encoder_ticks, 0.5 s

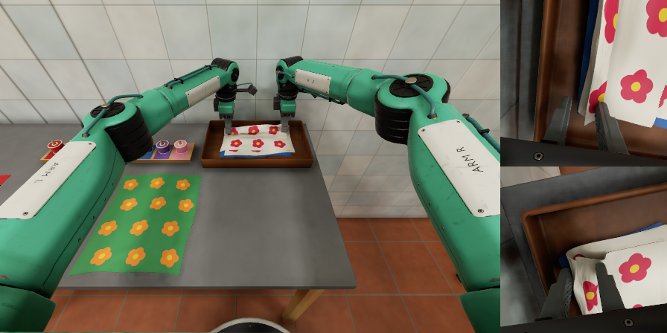R joints 96 7 -115 39 -67 80 -61, 803 -126 45, 0 -1 -100, -100 0 0, 28. L joints 87 4 -88 36 86 -89 -58, 800 83 40, 0 1 -100, -100 -1 0, 28. Torso joints 520. Base. Head 0 46. Camera 138 0 512, 69 0 -72, 0 -100 0
3144,2130,735,2494,1283,2956,1350,28,3040,2095,1049,2457,3029,1035,1392,28,520,0,0,2048,2050,2568

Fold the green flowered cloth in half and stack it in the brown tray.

3152,2127,738,2488,1285,2967,1347,30,3049,2090,1053,2448,3030,1025,1387,30,520,0,0,2048,2050,2568
